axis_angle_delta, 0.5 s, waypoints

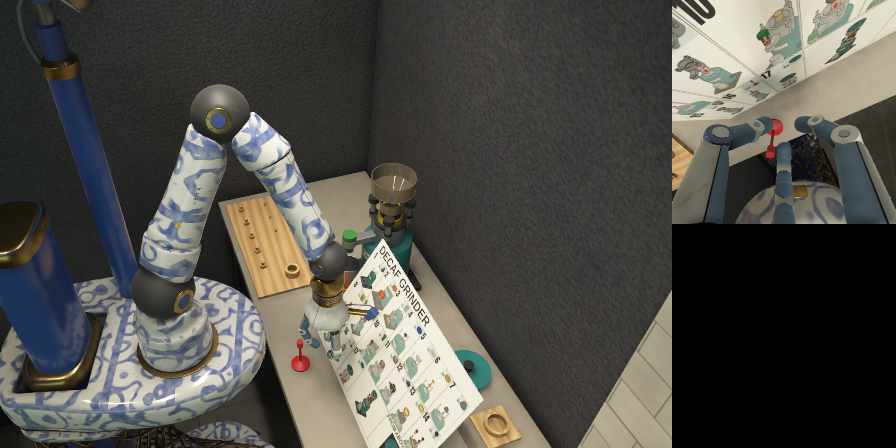R 362 22 920, 0 -1 -100, -66 -75 1, 30, tips 0 -23 147, 20 11 147, -20 11 146. Base. Camera 311 -743 1957, 6 74 -67, 100 -6 2

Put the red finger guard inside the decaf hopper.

position: -0.1 0.1 0.0; rotation: -0.53 -0.84 0.11 0.1; gripper: 3.0; thumb: 0.0 0.0 0.0; index: 0.0 0.0 0.0; middle: 0.0 0.0 0.0
base: -5.7 3.0 0.0
